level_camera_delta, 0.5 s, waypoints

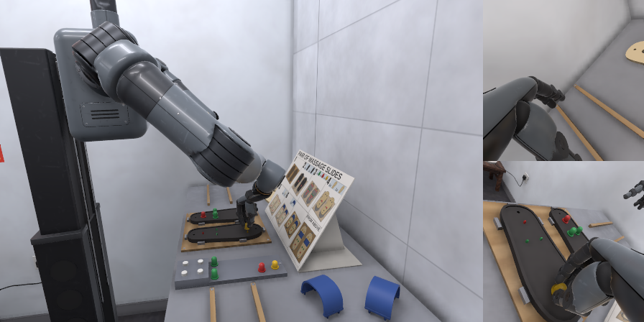R 7 424 851, 0 100 0, -62 0 79, 7, tips 17 36 123, 25 60 124, 6 59 124, -13 42 56. L -154 307 1220, 0 100 1, -13 1 -99, 96, tips 17 12 122, 29 -106 124, 6 -107 125, -13 -40 67. Base. Camera 479, -1 23 97, 100 3 0

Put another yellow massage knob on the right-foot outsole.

R500507500500500500493t501513496i499494498m500492496r500500500 L500500500t500500500i500500500m500500500r500500500 B500500500
